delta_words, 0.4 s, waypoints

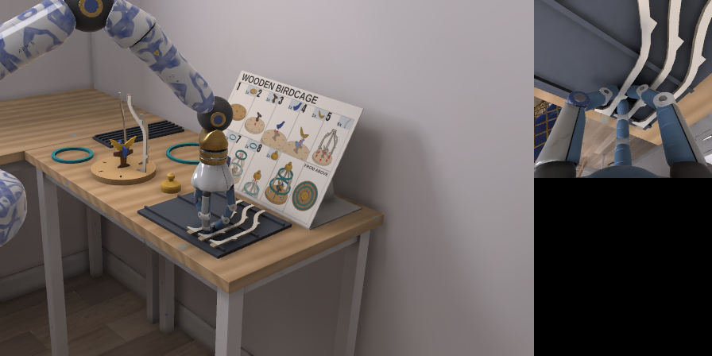R -86 652 1287, -1 100 0, 72 0 -69, 16, tips 0 -16 147, 13 8 147, -14 8 150. Base. Camera 1478, 2 38 92, 100 -6 0

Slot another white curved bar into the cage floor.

R down 4 away 3 tipaway 1 close 16t500517491i480488488m525486483 B500500500
